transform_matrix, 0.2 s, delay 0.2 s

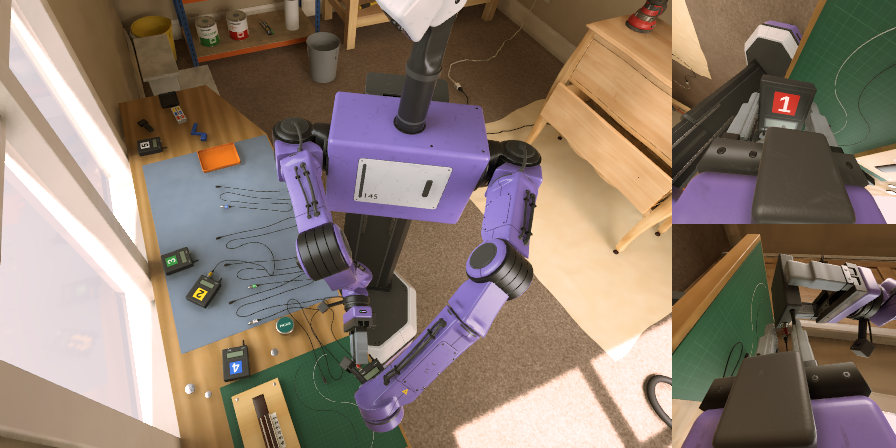R 437 -41 866, 97 15 -17, 13 23 96, 23. L 482 3 861, -42 7 -91, 60 -73 -33, 64. Base. Camera 724 -116 1860, -57 -2 -82, -10 99 5
right matrix: -0.181 0.134 0.974 0.437 0.962 0.231 0.147 -0.041 -0.205 0.964 -0.171 0.866; gripper: 0.023
left matrix: 0.685 0.599 -0.415 0.482 0.681 -0.729 0.072 0.003 -0.260 -0.332 -0.907 0.861; gripper: 0.064
base: 0.000 0.000 0.000

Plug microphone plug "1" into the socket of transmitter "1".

right matrix: -0.180 0.133 0.975 0.418 0.962 0.230 0.146 -0.043 -0.205 0.964 -0.169 0.869; gripper: 0.022
left matrix: 0.685 0.598 -0.415 0.482 0.681 -0.729 0.073 0.003 -0.259 -0.333 -0.907 0.861; gripper: 0.054
